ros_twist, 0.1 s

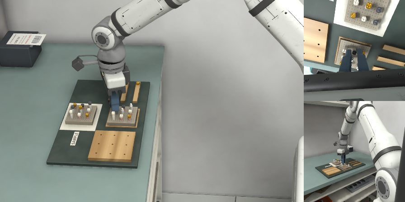R 662 -93 53, 1 0 -100, 52 -85 1, 12. Base. Camera 271 876 815, 23 -78 -58, -96 -27 -2

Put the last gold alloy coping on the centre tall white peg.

twist: {linear: {x: -0.008, y: -0.053, z: 0.044}, angular: {x: 0.00, y: 0.00, z: 0.00}}
gripper: {position: 0.012}
cmd_vel: {linear: {x: 0.000, y: 0.000}, angular: {z: 0.00}}
